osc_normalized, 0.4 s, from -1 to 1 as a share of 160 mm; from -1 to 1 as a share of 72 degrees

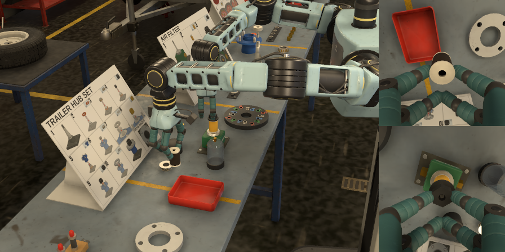R 509 -15 123, 0 0 -100, -13 99 0, 18, tips 19 -16 130, 19 17 131, -19 6 127, -19 -5 127. L 578 313 191, 0 0 -100, 36 93 0, 22, tips 18 19 131, 19 -19 130, -19 -5 125, -19 5 125. Base. Camera 340 1418 904, 14 -86 -50, -99 -14 -4

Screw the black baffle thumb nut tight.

[-0.052, -0.090, 0.000, 0.004, -0.002, -0.673, 0.95, 0.000, -0.006, 0.007, 0.000, 0.007, 0.007, 0.000, 0.007, 0.001, 0.000, -0.007, 0.007, 0.000, 0.000, 0.000, 0.000, 0.000, 0.000, 0.87, 0.000, 0.000, 0.000, 0.006, -0.003, 0.002, 0.000, 0.000, 0.000, 0.000, 0.000, 0.000, 0.000, 0.000, 0.000]
